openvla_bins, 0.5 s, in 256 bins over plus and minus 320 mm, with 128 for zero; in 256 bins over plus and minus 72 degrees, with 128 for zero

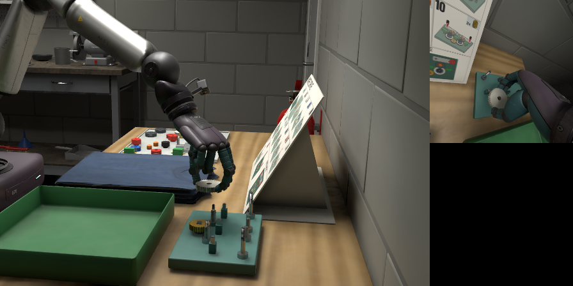R -11 75 1014, -2 97 24, 80 16 -58, 44, tips 15 16 124, 24 75 125, 7 76 125, -10 43 56, -22 41 51. Base. Camera 412, 2 -97 -24

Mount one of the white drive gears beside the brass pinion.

130 135 121 128 127 128 78 128 128 128 128 128 128 128 128 128 128 128 128 128 128 128 128 128 128
